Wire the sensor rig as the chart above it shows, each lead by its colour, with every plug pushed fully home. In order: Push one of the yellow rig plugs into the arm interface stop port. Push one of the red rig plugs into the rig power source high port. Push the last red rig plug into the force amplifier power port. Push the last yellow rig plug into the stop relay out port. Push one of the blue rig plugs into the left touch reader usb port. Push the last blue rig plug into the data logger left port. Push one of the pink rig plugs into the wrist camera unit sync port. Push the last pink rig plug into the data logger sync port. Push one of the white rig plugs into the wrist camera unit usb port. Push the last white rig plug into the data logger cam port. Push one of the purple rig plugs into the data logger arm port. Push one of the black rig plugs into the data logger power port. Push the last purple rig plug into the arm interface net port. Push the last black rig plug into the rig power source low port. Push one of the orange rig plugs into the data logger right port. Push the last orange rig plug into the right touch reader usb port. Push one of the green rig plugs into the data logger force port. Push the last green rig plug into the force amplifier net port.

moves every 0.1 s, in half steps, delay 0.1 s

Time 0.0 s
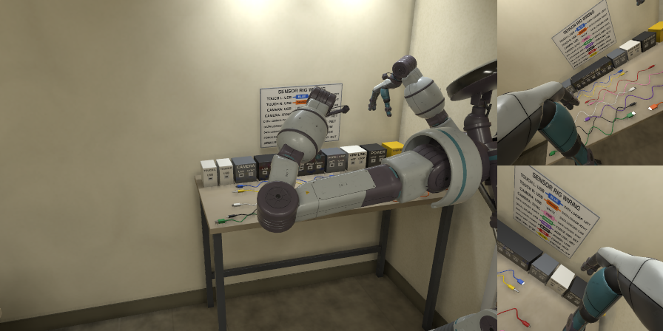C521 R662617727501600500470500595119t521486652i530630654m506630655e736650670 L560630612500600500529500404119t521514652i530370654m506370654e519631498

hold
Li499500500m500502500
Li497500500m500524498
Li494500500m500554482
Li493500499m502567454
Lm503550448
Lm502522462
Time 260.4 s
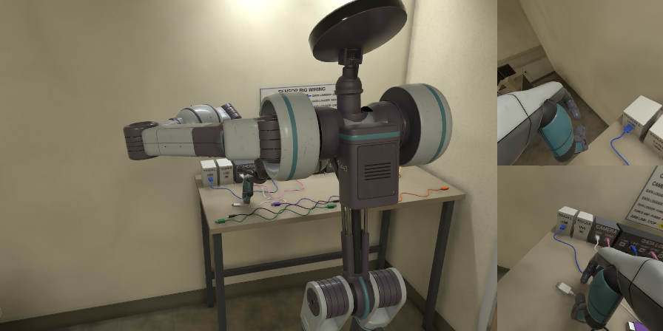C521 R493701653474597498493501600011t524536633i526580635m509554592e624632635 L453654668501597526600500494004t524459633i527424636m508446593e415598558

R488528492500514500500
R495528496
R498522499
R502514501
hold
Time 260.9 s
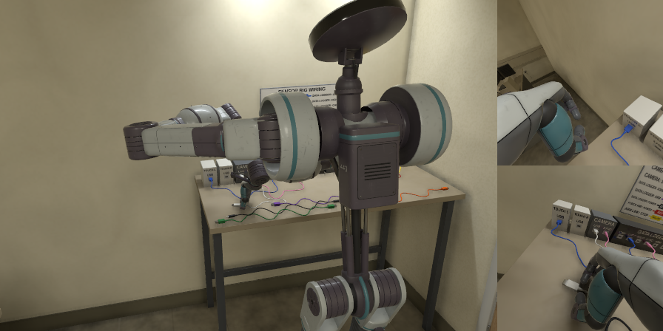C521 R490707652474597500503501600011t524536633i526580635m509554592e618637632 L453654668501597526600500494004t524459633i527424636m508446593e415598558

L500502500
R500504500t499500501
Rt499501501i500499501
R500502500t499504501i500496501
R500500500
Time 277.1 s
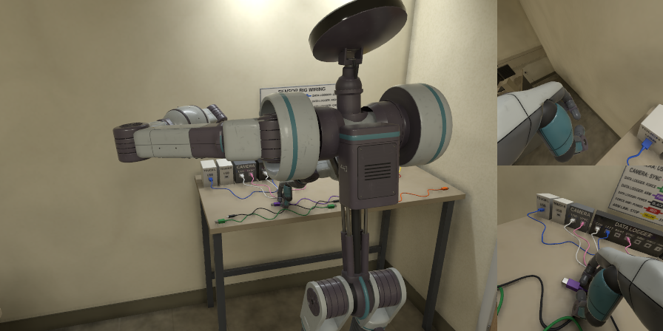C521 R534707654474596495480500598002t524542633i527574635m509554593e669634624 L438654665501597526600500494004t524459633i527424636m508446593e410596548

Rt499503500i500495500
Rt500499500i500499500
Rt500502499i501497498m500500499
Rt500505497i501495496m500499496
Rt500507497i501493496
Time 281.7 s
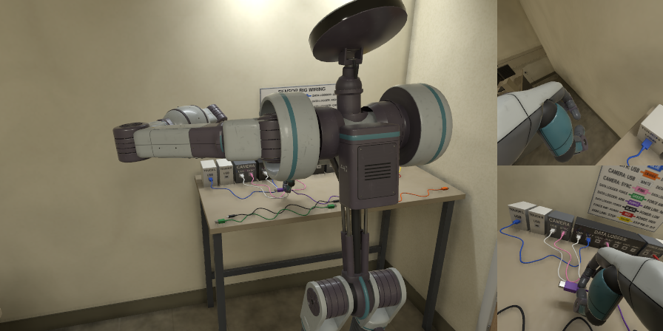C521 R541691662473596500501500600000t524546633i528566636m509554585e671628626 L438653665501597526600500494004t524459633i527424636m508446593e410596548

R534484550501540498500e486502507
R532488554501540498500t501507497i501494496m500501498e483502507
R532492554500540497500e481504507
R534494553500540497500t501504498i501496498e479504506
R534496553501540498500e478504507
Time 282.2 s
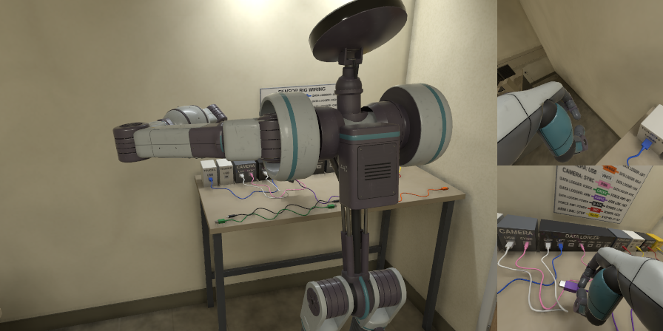C521 R549686676475596509536500593000t524546633i528565636m509555583e668628627 L438654665501597526600500494004t524459633i527424636m508446593e410596548

R534498553501540498500
R532504551500540497500t500504498m500499501
R532506551501540498500
R532508551501540498500m500499502
R534510553501540498500e471506509
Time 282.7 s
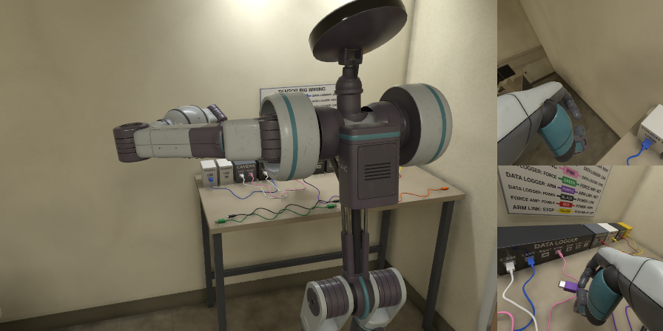C521 R558686690480597517566500575000t524546633i528566636m509554583e662630629 L438653665501597526600500494004t524459633i527424636m508446593e410596548

R534508553501540498500e468502509
R532508554501538498500e467504508
R532510551500538500500e465506507
R531514550498538499500
R529516546500536497500
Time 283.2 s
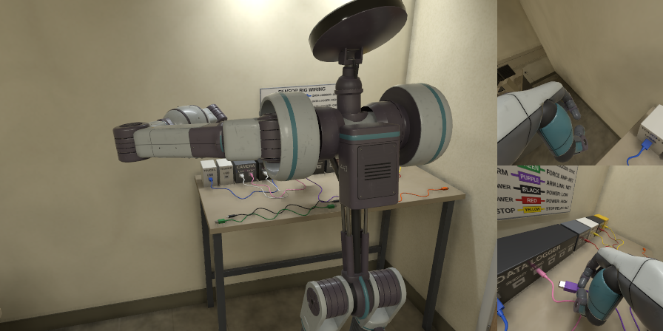C521 R567688704487597523588501548000t524546633i528566636m509554585e654631631 L438654665501597526600500494004t524459633i527424636m508446593e410596548

R526514541501530498500
R522514532501524498500
R516510524501518498500
R508504515501512498500
hold
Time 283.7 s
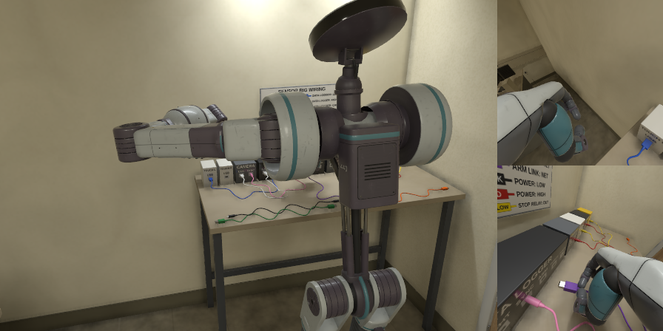C521 R573692714494597524597500525000t524546633i528566636m509554585e646633632 L438654665501597526600500494004t524459633i527424636m508446593e410596548

hold
hold
hold
hold
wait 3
R495510512500506497500
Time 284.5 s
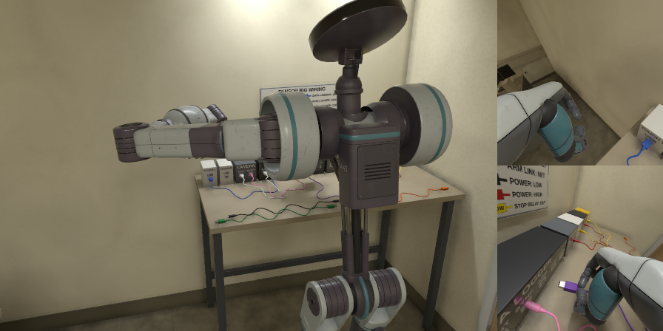C521 R574692715495597525597500523000t524546633i528566636m509554585e645633632 L438654665501597526600500494004t524459633i527424636m508446593e410596548

R493520523498512496500
R488528532500514494500
R488526532500514494500
R489518528500510494500e452492509
R495506522
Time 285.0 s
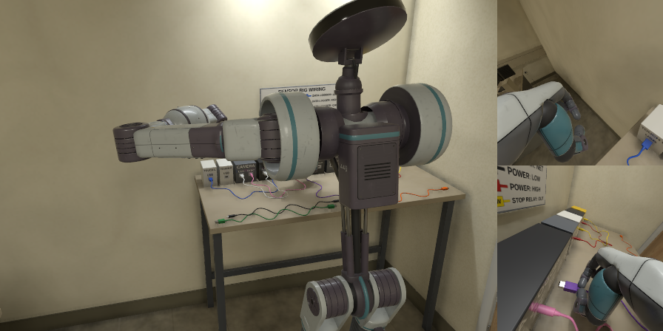C521 R572698721501597524599496513000t524546633i528566636m509554585e634634633 L438654665501597526600500494004t524459633i527424636m508446593e410596548

R500500513
Rt501506498i501495497m500501499
hold
Rt501507497i501494496m500501497
hold
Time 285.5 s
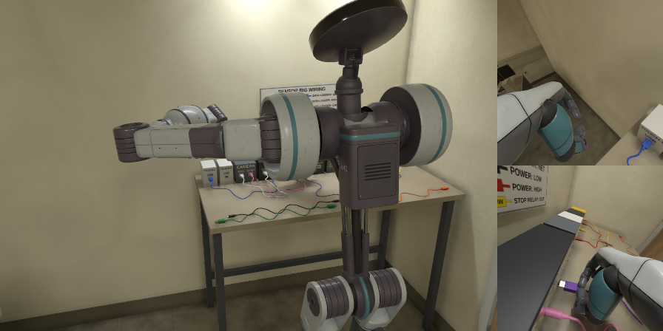C521 R571698723502597524599495512000t524546633i528566636m509555584e630633635 L438654665501597526600500494004t524459633i527424636m508446593e410596548

R499500502t501508496i501492496m500500497
R500500503
R499500504i501492496m500500498
R499500504
R498500506
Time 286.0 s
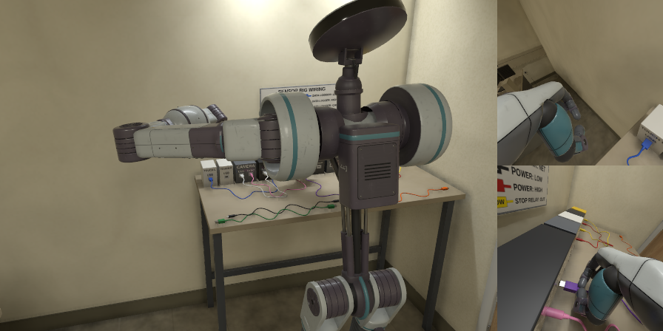C521 R571698724502597524599495512000t524546633i528565636m509555580e630633635 L438654665501597526600500494004t524459633i527424636m508446593e410597548

R499500507
R499500507
hold
hold
hold
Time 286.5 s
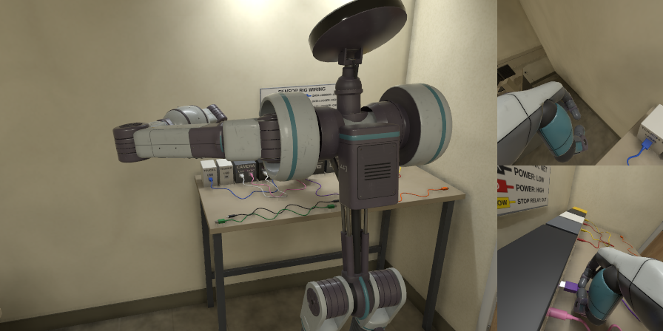C521 R571698725502597524599495512000t524546633i528565636m509555580e629633635 L438654665501597526600500494004t524459633i527424636m508446593e410597548

hold
R496498502m500501499
R493496502
R492496503
R496498507
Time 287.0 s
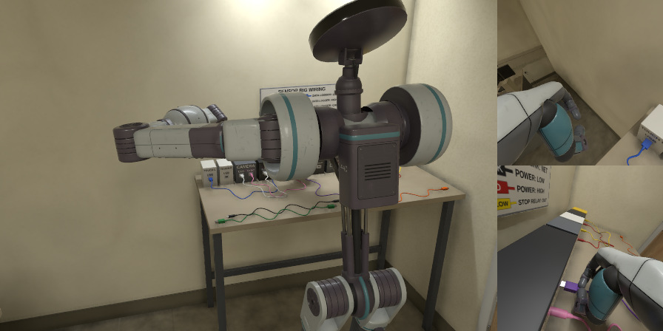C521 R570697725502597524599495512000t524546633i528565636m509556579e628632635 L438654665501597526600500494004t524459633i527424636m508446593e410597548

R497498510
R498500511
R497500510
R497500513
R495498515
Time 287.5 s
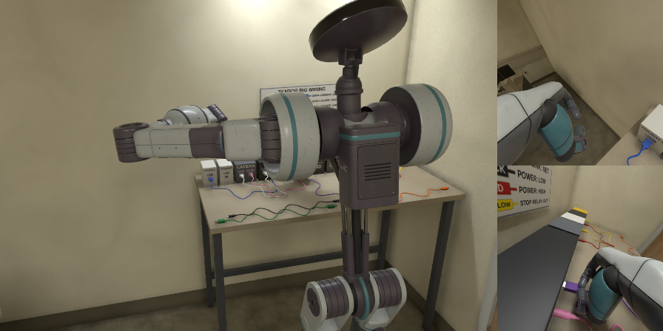C521 R570697726502597524599495512000t523546633i528565636m509556579e627632635 L438653664501597526600500494004t524459633i527424636m508446593e410597548

R495498515
R494500513
R497500510
R497498510
hold
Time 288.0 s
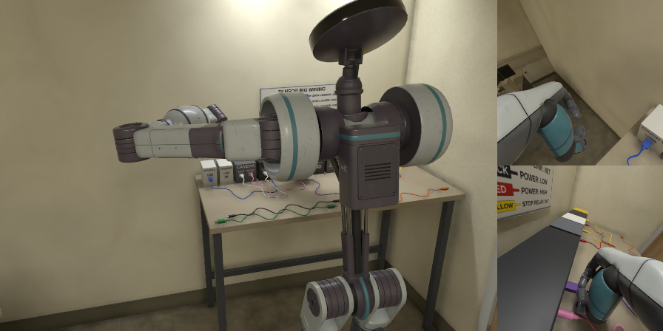C521 R569697727502597524599495512000t523546633i528565636m509556579e625632635 L438653664501597526600500494004t524459633i527424636m508446593e410597548

hold
R499500507t502507497i501494496m500499501
R500500503t502500498i500502498m500499506
R500500500t502493499i499511499m500500507
Rt501490500i498514500m500498510
R501498498t500490501i498513501m499499509
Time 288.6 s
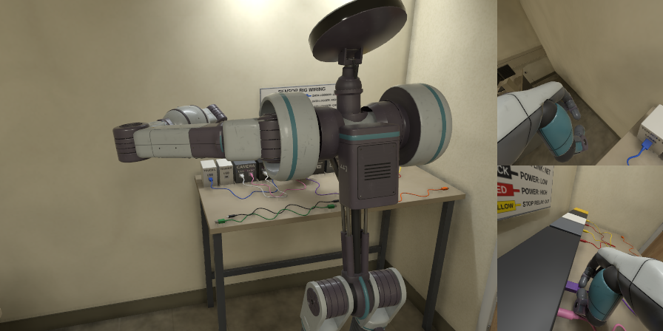C521 R569697727502597524599495512000t524543632i527571634m509555585e626632635 L438654665501597526600500494004t524459633i527424636m508446593e410596548

R500498497t500492502i499506501
hold
Rt500496501
R497498500
R498490499
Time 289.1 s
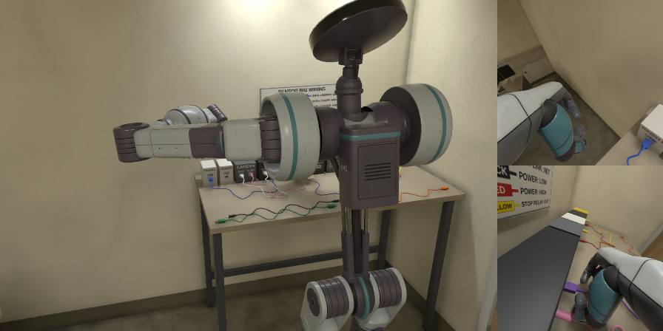C521 R570697727502597524599496512012t524535634i526580636m508554592e626632635 L438654665501597526600500494004t524459633i527424636m508446593e410597548

R498474496
R496458489t500501500
R486450467500490500500t500503499e534484503
R477452441500480500500e552490500
R466460420500472500500e556498496
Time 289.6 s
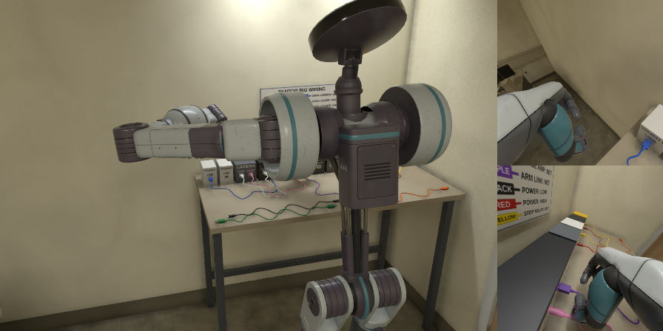C521 R567688722501597525599495516012t524535634i526580636m508554592e630630636 L438654665501597526600500494004t524459633i527424636m508446593e410596548

R455470414499466502500t500501500e548504494
R444482420499462502500e535502493
R439488429497460500500e521500494
R437494432496460502500e513500498
R434496435497460503500e510500498
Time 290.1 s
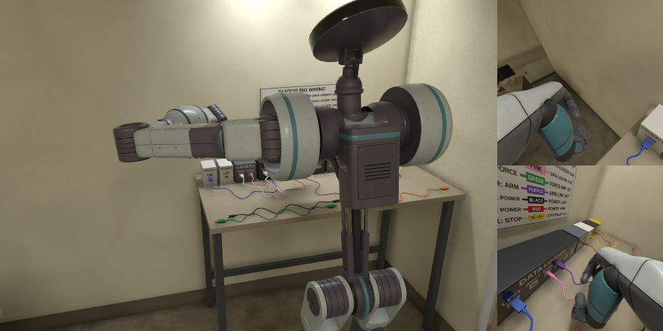C521 R555682702493597524588495546011t524536633i526580636m508554592e641630635 L438654665501597526600500494004t524459633i527424636m508446593e410596548

R436496437499460502500e506500500
R437494438499460502500e503498500
R437494438497460503500e502498501
R436496437497460503500e502498501
R437496435499460502500e499498502
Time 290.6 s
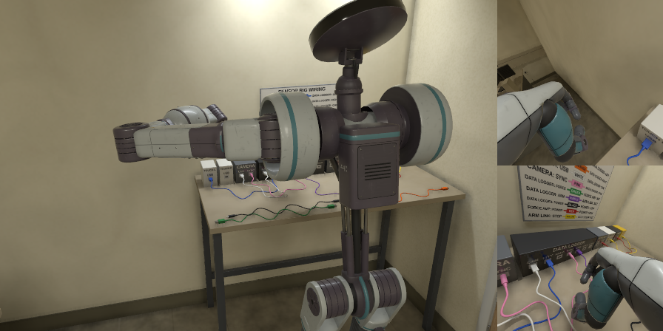C521 R538681686484597519567497574011t524536633i526580636m508554592e642630635 L438654665501597526600500494004t524459633i527424636m508446593e410596548

R437498432499460502500e497500500
R438502428497460503500e494502500
R439504427497460503500e493502499
R439506427499460502500e492502501
R438504425499460502500e487502500
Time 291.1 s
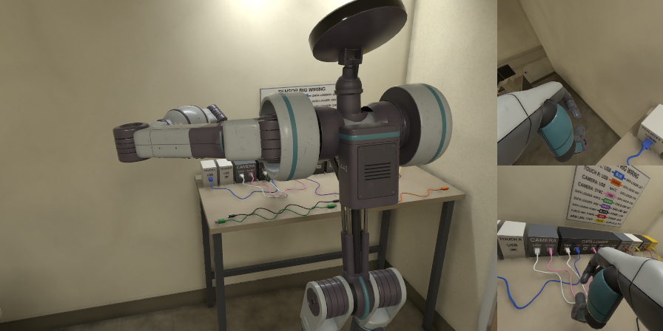C521 R522681667478597511537498593011t524536633i526580636m508554592e640629635 L438654665501597526600500494004t524459633i527424636m508446593e410597548

R439508424497460503500e486504501
R438506425497460503500e483504501
R439508424496460502500e480504501
R439510427497460503500e477502502
R442522429499460502500
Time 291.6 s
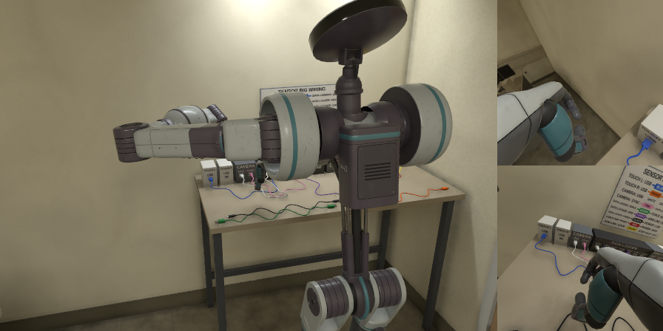C521 R506682647475597501501499600011t524536633i526580636m508554592e635630635 L438654665501597526600500494004t524459633i527424636m508446593e410596548

R445538432499464502500
R453552444499470502500
R464560456497476503500e484524488
R473554467497482503500e488518492
R483542477499488502500
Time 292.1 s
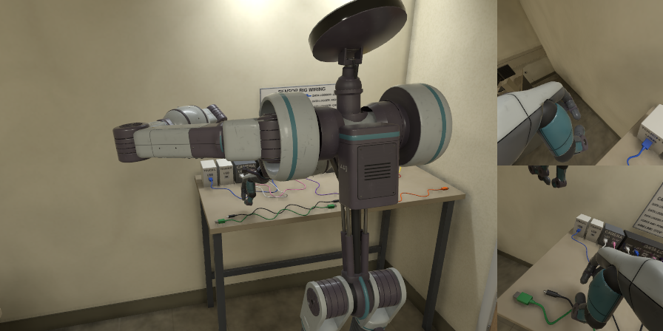C521 R493694632475597494474500596011t524536633i526580636m508554592e628634634 L438654665501597526600500494004t524459633i527424636m508446593e410596548

R491524489
R495508496
hold
hold
R502500501500498500500
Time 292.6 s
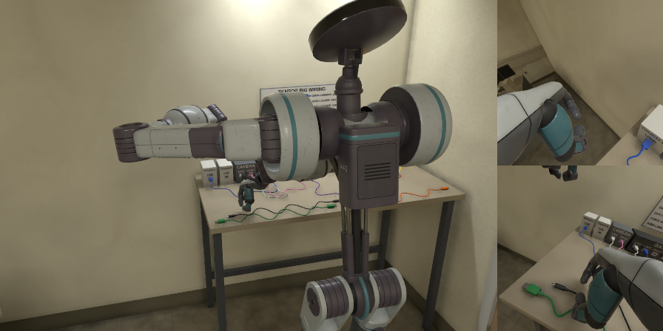C521 R492698629475597492470500595011t524536633i526580636m508554592e627637633 L438654665501597526600500494004t524459633i527424636m508446593e410596548

hold
hold
hold
R484510497500498500500t500499500i500499500
R469522497500496500500t500502499i500497499m500500499
R461536496500496500500t500501500i500498500m500500501
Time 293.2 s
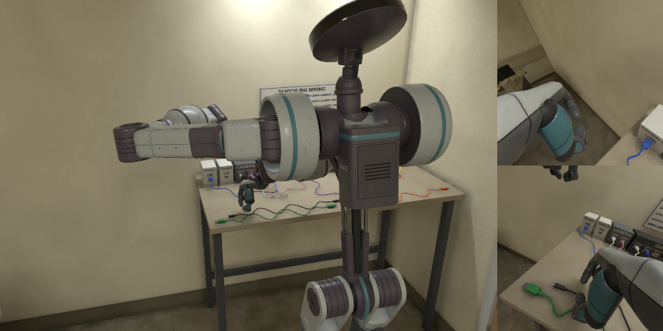C521 R491698629475597492469500595011t524536633i526580636m508554592e626637633 L438654665501597526600500494004t524459633i527424636m508446593e410596548

R467540498500496500500i500498499m501500500e471514491
R481536497t501503499i501496498m500500498e482512493
R496528499t500501500i500501500m500501500e495510493
R503518497m500500501
Ri499502501
